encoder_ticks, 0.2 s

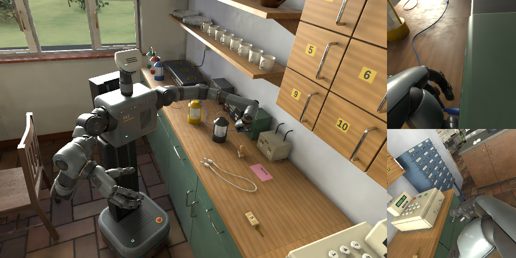R joints 18 44 30 129 72 -88 81, 530 -312 1257, 32 85 -42, 89 -42 -16, 96, tips 17 -13 122, 29 106 123, 6 107 125, -18 107 121. L joints 6 80 -4 70 -123 104 -6, 396 667 941, 25 40 -88, 95 6 30, 12, tips 16 -27 108, 26 -67 108, 6 -44 75, -13 -40 65. Torso joints 680. Base. Camera 1034 -636 1892, -53 63 -57, 73 68 7
2253,2548,2392,3510,2863,1042,2969,96,17,-13,122,29,106,123,6,107,125,-18,107,121,2119,2963,1999,2845,654,3234,1983,12,16,-27,108,26,-67,108,6,-44,75,-13,-40,65,680,0,0,2048

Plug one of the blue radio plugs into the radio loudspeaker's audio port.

2257,2551,2393,3508,2866,1040,2971,96,17,-13,122,29,106,124,6,107,125,-18,107,121,2094,2993,2009,2878,690,3244,2002,14,17,-25,108,25,-67,109,6,-44,76,-13,-41,67,677,0,0,2048
